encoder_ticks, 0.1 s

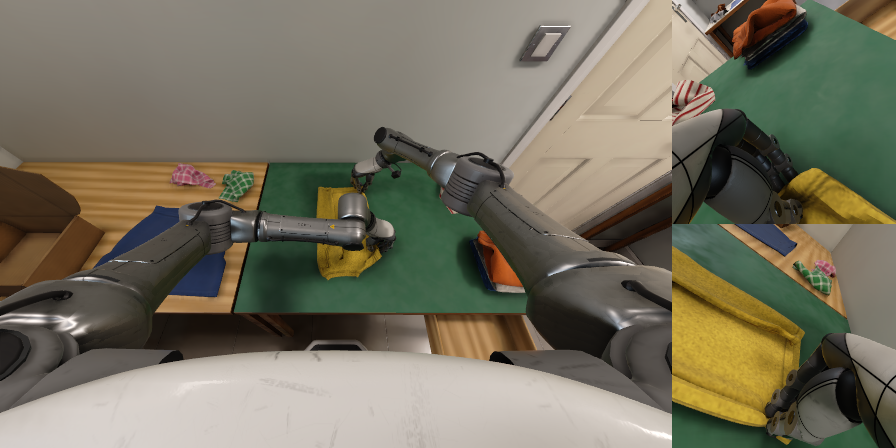R joints 64 21 -65 39 109 -56 -71, 750 -99 818, 0 2 -100, 13 99 2, 0, tips 17 41 136, 26 54 136, 7 56 136, -11 52 132. L joints 52 19 -82 99 46 -51 12, 481 -138 817, 0 7 -100, -15 99 7, 15, tips 16 -34 134, 25 -66 136, 6 -64 136, -11 -58 132. Torso joints 810. Base. Head 0 56. Camera 126 0 1496, 56 0 -83, 0 -100 0
2776,2291,1304,2488,3293,1410,1235,0,17,41,136,26,54,136,7,56,136,-11,52,132,2643,2262,1114,3172,2568,1470,2184,15,16,-34,134,25,-66,136,6,-64,136,-11,-58,132,810,0,0,2048,2050,2686

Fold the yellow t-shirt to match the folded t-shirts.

2776,2284,1305,2477,3292,1408,1230,0,20,67,126,22,41,130,6,48,132,-11,52,132,2641,2265,1113,3171,2569,1471,2182,5,17,-39,134,25,-60,136,6,-59,136,-11,-52,131,809,0,0,2048,2050,2686
